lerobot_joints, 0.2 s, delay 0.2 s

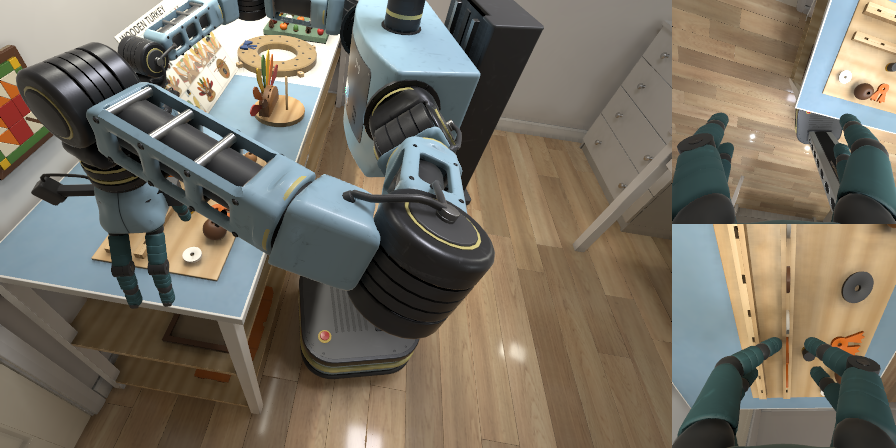R joints 93 26 -101 82 -82 73 70, 530 -68 900, 3 13 -99, -97 25 1, 22, tips 19 -10 131, 19 29 131, -19 38 131, -19 -38 131. L joints 141 71 -124 108 -71 99 -56, 420 344 1073, 0 0 -100, 0 -100 0, 112, tips 19 66 131, 19 -66 131, -19 -66 131, -19 66 131. Torso joints 671. Base. Camera 258 643 1468, -13 -64 -75, -99 11 8
{"right_j1.pos": 93.3, "right_j2.pos": 25.7, "right_j3.pos": -101.5, "right_j4.pos": 82.1, "right_j5.pos": -82.5, "right_j6.pos": 73.1, "right_j7.pos": 69.5, "right_grip.pos": 20, "right_thumb_x.pos": 18.5, "right_thumb_y.pos": -9.6, "right_thumb_z.pos": 131.4, "right_index_x.pos": 18.6, "right_index_y.pos": 28.9, "right_index_z.pos": 130.5, "right_middle_x.pos": -18.6, "right_middle_y.pos": 38.0, "right_middle_z.pos": 131.3, "right_ring_x.pos": -18.6, "right_ring_y.pos": -38.0, "right_ring_z.pos": 131.3, "left_j1.pos": 140.8, "left_j2.pos": 70.6, "left_j3.pos": -124.1, "left_j4.pos": 107.6, "left_j5.pos": -71.0, "left_j6.pos": 99.2, "left_j7.pos": -56.3, "left_grip.pos": 100, "left_thumb_x.pos": 18.6, "left_thumb_y.pos": 66.1, "left_thumb_z.pos": 131.0, "left_index_x.pos": 18.6, "left_index_y.pos": -66.1, "left_index_z.pos": 131.0, "left_middle_x.pos": -18.6, "left_middle_y.pos": -66.1, "left_middle_z.pos": 131.0, "left_ring_x.pos": -18.6, "left_ring_y.pos": 66.1, "left_ring_z.pos": 131.0, "t1.pos": 670.5, "forward.pos": 0.0, "left.pos": 0.0, "turn_left.pos": 0.0}

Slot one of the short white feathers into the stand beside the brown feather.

{"right_j1.pos": 91.9, "right_j2.pos": 25.7, "right_j3.pos": -102.4, "right_j4.pos": 82.0, "right_j5.pos": -84.0, "right_j6.pos": 71.1, "right_j7.pos": 69.9, "right_grip.pos": 20, "right_thumb_x.pos": 18.5, "right_thumb_y.pos": -9.5, "right_thumb_z.pos": 131.4, "right_index_x.pos": 18.6, "right_index_y.pos": 29.3, "right_index_z.pos": 130.6, "right_middle_x.pos": -18.6, "right_middle_y.pos": 38.1, "right_middle_z.pos": 131.4, "right_ring_x.pos": -18.6, "right_ring_y.pos": -38.1, "right_ring_z.pos": 131.4, "left_j1.pos": 140.8, "left_j2.pos": 70.6, "left_j3.pos": -124.1, "left_j4.pos": 107.6, "left_j5.pos": -71.0, "left_j6.pos": 99.2, "left_j7.pos": -56.3, "left_grip.pos": 100, "left_thumb_x.pos": 18.6, "left_thumb_y.pos": 66.1, "left_thumb_z.pos": 131.0, "left_index_x.pos": 18.6, "left_index_y.pos": -66.1, "left_index_z.pos": 131.0, "left_middle_x.pos": -18.6, "left_middle_y.pos": -66.1, "left_middle_z.pos": 131.0, "left_ring_x.pos": -18.6, "left_ring_y.pos": 66.1, "left_ring_z.pos": 131.0, "t1.pos": 670.5, "forward.pos": 0.0, "left.pos": 0.0, "turn_left.pos": 0.0}
